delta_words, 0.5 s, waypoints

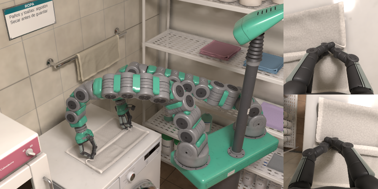R -80 1170 1538, 27 94 -19, -42 -6 -91, 0, tips 0 -5 145, 12 -8 142, -12 9 147. L -263 1171 1297, 26 94 -20, -77 8 -64, 0, tips 0 4 145, 12 3 145, -12 -10 147. Camera 2051, 0 53 85, 100 0 0

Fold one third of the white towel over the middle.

R right 20 up 40 near 20 tipaway 0t500522487i500491494m500479490 L right 20 up 40 near 10 tipaway 0 open 1t500478486i500516490m500521490
